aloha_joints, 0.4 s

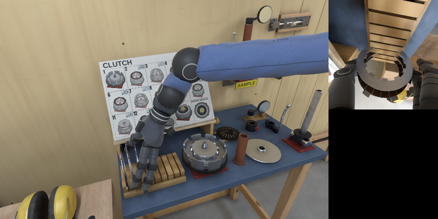R joints 94 18 -96 83 -55 10 -19, 891 169 92, 11 51 -85, -99 6 -9, 142, tips 0 -75 183, 15 98 175, -15 81 181. Torso joints 608. Base. Camera 438 233 535, 80 -33 -50, -41 -91 -6
[1.644, 0.316, -1.672, 1.454, -0.953, 0.175, -0.327, 0.93, 0.000, -0.075, 0.183, 0.015, 0.098, 0.175, -0.015, 0.081, 0.181, 0.608, 0.000, 0.000, 0.000]

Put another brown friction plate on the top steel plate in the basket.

[1.651, 0.340, -1.643, 1.479, -0.946, 0.190, -0.323, 0.84, 0.000, -0.063, 0.186, 0.015, 0.098, 0.174, -0.015, 0.066, 0.185, 0.608, 0.000, 0.000, 0.000]
